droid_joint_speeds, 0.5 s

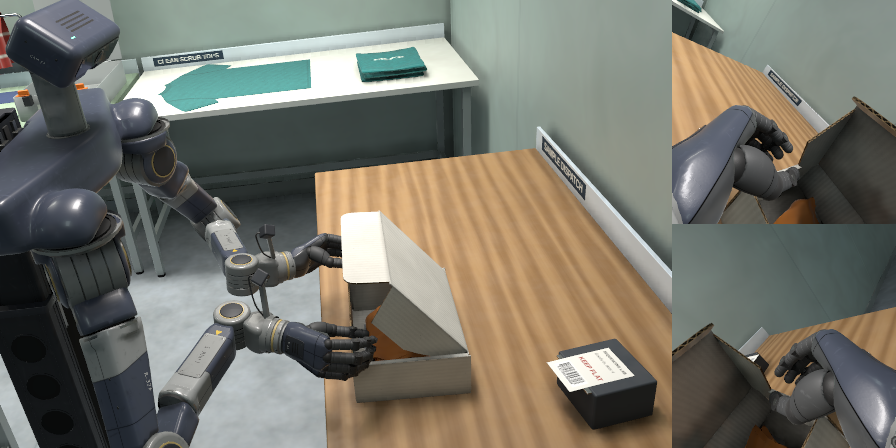R joints 62 31 -125 112 -59 -92 164, 476 -140 137, 95 24 -23, 27 -96 12, 18, tips 15 30 124, 21 63 125, 4 63 125, -12 64 121, -27 66 109. L joints 58 35 -123 112 -55 -92 166, 483 132 136, 93 -27 -23, -31 -94 -12, 18, tips 15 -30 124, 21 -64 126, 4 -64 125, -12 -63 122, -27 -65 109. Torso joints 556. Base. Camera 449 -1080 860, 0 88 -47, 99 -5 -10

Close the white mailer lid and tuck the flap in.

[0.04, 0.03, -0.08, 0.04, -0.01, -0.05, 0.02, 0.81, 0.000, 0.000, 0.000, 0.000, 0.000, 0.000, 0.000, 0.000, 0.000, 0.000, 0.000, 0.000, 0.000, 0.000, 0.000, 0.49, -0.27, -0.22, 0.04, -0.25, 0.28, -0.17, 0.81, 0.000, 0.000, 0.000, 0.000, 0.000, 0.000, 0.000, 0.000, 0.000, 0.000, 0.000, 0.000, 0.000, 0.000, 0.000, 0.000, 0.000, 0.000, 0.000]
